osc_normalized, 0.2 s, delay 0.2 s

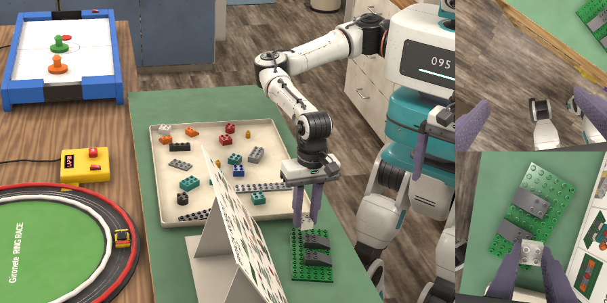R 510 -132 83, -1 -1 -100, 80 -60 0, 30. L 414 151 253, 0 0 -100, 0 -100 0, 128. Base. Camera 1664 483 1042, -69 -51 -51, -60 80 2

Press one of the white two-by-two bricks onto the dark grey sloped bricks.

[0.085, 0.105, -0.055, -0.001, 0.003, -0.210, 1.00, 0.000, 0.000, 0.000, 0.000, 0.000, 0.000, -1.00, 0.000, 0.000, 0.000]
